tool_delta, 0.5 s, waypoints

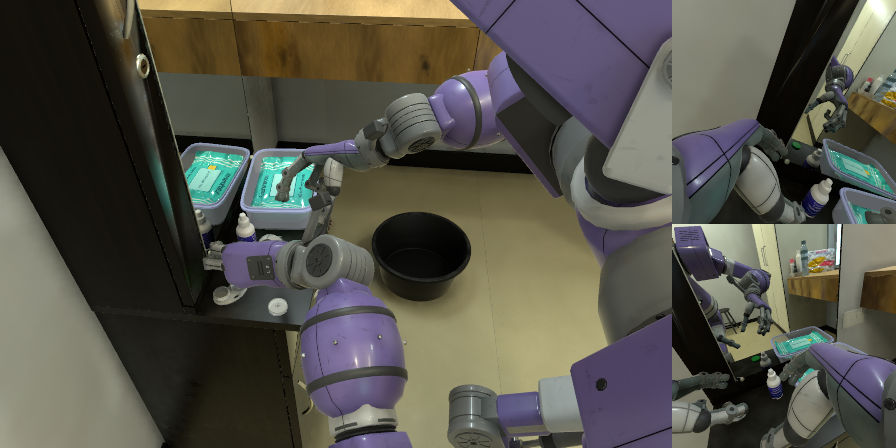R -68 546 635, -47 75 -47, -70 0 71, 72, tips 15 2 125, 24 88 126, 7 91 125, -10 41 66. L -150 568 566, -20 57 79, 97 0 25, 70, tips 15 -6 125, 24 -90 126, 6 -91 125, -10 -40 66. Camera 661, -1 68 73, 100 2 0

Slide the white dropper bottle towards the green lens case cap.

R495501495500500500464t500521500i500484500m500484500r500500499 L501507543508500495476t500491500i500515500m500515500r500500499
